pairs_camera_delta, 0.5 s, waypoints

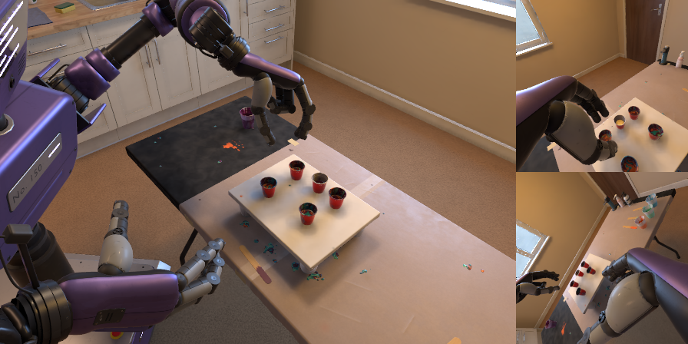R -173 114 717, 8 -44 89, 90 42 13, 168, tips 26 -19 216, 37 182 218, 7 183 219, -22 184 213, -49 181 180. L 78 -108 1038, 16 93 32, -94 24 -24, 64, tips 26 -37 218, 42 -127 220, 11 -127 220, -17 -70 116, -38 -68 105. Camera 1617, -1 -75 -66

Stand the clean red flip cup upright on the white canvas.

done
